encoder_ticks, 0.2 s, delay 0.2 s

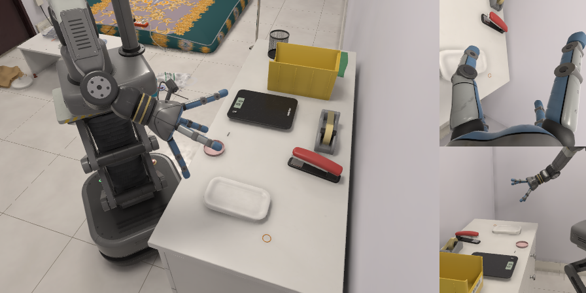R joints 0 37 100 88 50 -71, 521 175 242, 43 76 -48, 86 -18 47, 126, tips 0 -73 123, 95 0 110, 0 72 123, -95 0 110. Torso joints 177. Camera 953 -4 683, -64 30 -71, 44 90 -2
2049,2470,3181,3053,2616,1241,126,0,-73,123,95,0,110,0,72,123,-95,0,110,177

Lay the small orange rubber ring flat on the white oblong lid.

1949,2504,3045,3052,2351,1378,126,0,-73,123,97,0,109,0,72,123,-97,0,109,177
